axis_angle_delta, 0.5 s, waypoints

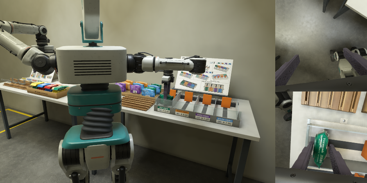R 256 -493 99, 0 0 -100, 80 -60 0, 46. L 396 332 291, 0 0 -100, 0 -100 0, 128. Base. Camera -916 -37 531, 93 -19 -30, -20 -98 2

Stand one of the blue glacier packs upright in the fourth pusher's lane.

right position: 0.7 0.1 3.4; rotation: -0.06 -0.93 -0.37 0.1
left position: 0.0 0.0 0.0
base: 0.0 0.0 0.0
